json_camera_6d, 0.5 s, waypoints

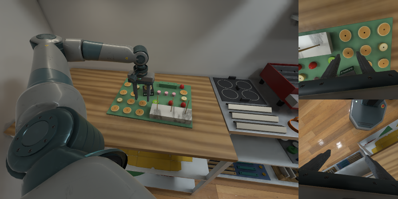R 464 229 250, 0 72 70, -68 -51 53, 128. L -40 -8 751, 0 72 69, -98 -14 15, 59. Base. Head 47 44. Camera 578, 0 -72 -70
{"right": {"position": [0.464, 0.229, 0.250], "rotation": [-0.731, 0.474, -0.490, -0.682, -0.508, 0.526], "gripper": 0.128}, "left": {"position": [-0.040, -0.008, 0.751], "rotation": [-0.210, 0.679, -0.703, -0.978, -0.144, 0.153], "gripper": 0.059}, "base": [0.000, 0.000, 0.000], "head": [0.820, 0.768]}

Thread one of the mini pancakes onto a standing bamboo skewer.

{"right": {"position": [0.464, 0.229, 0.250], "rotation": [-0.731, 0.475, -0.489, -0.682, -0.509, 0.526], "gripper": 0.128}, "left": {"position": [-0.040, 0.019, 0.778], "rotation": [-0.209, 0.681, -0.702, -0.978, -0.145, 0.150], "gripper": 0.059}, "base": [0.000, 0.000, 0.000], "head": [0.819, 0.768]}
